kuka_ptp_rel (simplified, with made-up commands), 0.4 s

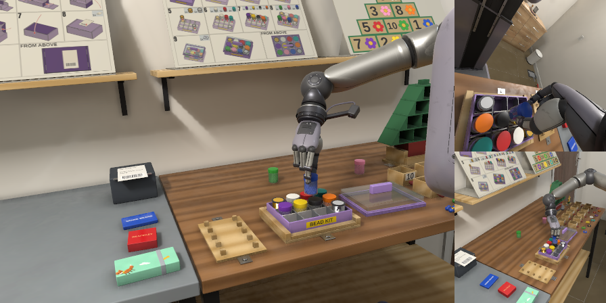R joints 104 46 63 100 -45 -63 -84, 421 -67 109, 1 -1 -100, -50 87 -1, 15, tips 13 21 104, 13 59 105, 5 38 54, -9 35 49. Torso joints 765. Base. Camera -98 452 367, 83 -50 -26, -53 -84 -7

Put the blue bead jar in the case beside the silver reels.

PTP_REL {A1 0.34, A2 1.86, A3 -1.69, A4 3.81, A5 -1.49, A6 2.28, A7 0.81}
GRIP(0.5)
